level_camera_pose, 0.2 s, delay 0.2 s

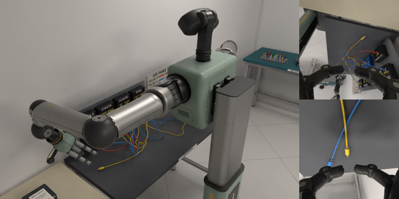R 312 990 1739, 19 92 34, -79 -7 61, 16, tips 0 -18 129, 23 100 131, 0 16 131, -23 102 129. L -328 746 928, 30 83 47, -84 0 54, 17, tips 0 18 128, 23 -100 131, 0 -16 131, -23 -100 131. Base. Camera 1077, -1 47 88, 100 2 0
R578748685519592534421493561016t500500500i500500500m500500500r500500500 L418687482530583547416500554017t500500500i500500500m500500500r500500500 B500500500

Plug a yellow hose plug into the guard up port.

R582761688521592533425494566016i500503497r500501500 Li500497497m500499500r500497497
